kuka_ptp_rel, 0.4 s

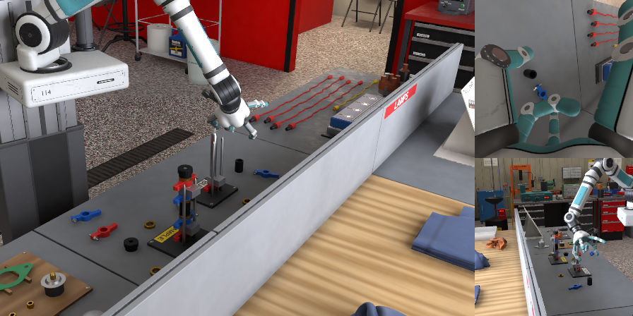R joints -36 48 99 -120 -53 124, 389 456 991, -42 56 -72, 72 68 11, 140, tips 0 -60 146, 108 -35 132, 67 92 131, -35 48 146, 20 7 93. Torso joints 812. Camera 1576 -612 1670, -66 60 -44, 65 75 5

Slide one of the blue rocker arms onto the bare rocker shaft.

PTP_REL {A1 0.03, A2 12.68, A3 -17.12, A4 -0.16, A5 0.01, A6 0.06}
GRIP(139.9)
